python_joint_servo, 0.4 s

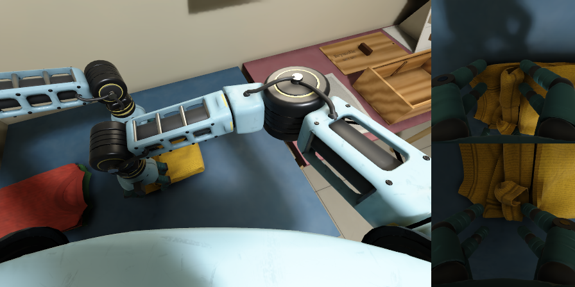R joints 80 -18 -100 86 -99 82 -4, 264 176 801, -1 0 -100, 34 -94 0, 48, tips 19 -33 131, 19 31 131, -19 29 131, -19 -29 131. L joints 94 58 -113 116 -96 72 -12, 417 227 799, 0 0 -100, 34 -94 0, 43, tips 19 30 131, 19 -30 131, -19 -32 131, -19 31 131. Torso joints 629. Base. Head 0 62. Camera 118 2 1310, 47 0 -88, 0 -100 0
right.servo_j([1.394, -0.321, -1.751, 1.495, -1.729, 1.432, -0.071])
right.gripper.move(0.048)
right.move_thumb(0.019, -0.033, 0.131)
right.move_index(0.019, 0.031, 0.131)
right.move_middle(-0.019, 0.029, 0.131)
right.move_ring(-0.019, -0.029, 0.131)
left.servo_j([1.647, 1.014, -1.968, 2.016, -1.684, 1.253, -0.217])
left.gripper.move(0.043)
left.move_thumb(0.019, 0.030, 0.131)
left.move_index(0.019, -0.030, 0.131)
left.move_middle(-0.019, -0.032, 0.131)
left.move_ring(-0.019, 0.031, 0.131)
torso.move(0.629)
base.move(0.000, 0.000, 0.000)
head.move(-0.002, 1.077)

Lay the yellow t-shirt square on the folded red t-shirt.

right.servo_j([1.390, -0.348, -1.751, 1.465, -1.728, 1.432, -0.072])
right.gripper.move(0.047)
right.move_thumb(0.019, -0.032, 0.131)
right.move_index(0.019, 0.032, 0.131)
right.move_middle(-0.019, 0.031, 0.131)
right.move_ring(-0.019, -0.031, 0.131)
left.servo_j([1.650, 1.041, -1.971, 2.027, -1.687, 1.256, -0.233])
left.gripper.move(0.046)
left.move_thumb(0.019, 0.031, 0.131)
left.move_index(0.019, -0.032, 0.131)
left.move_ring(-0.019, 0.032, 0.131)
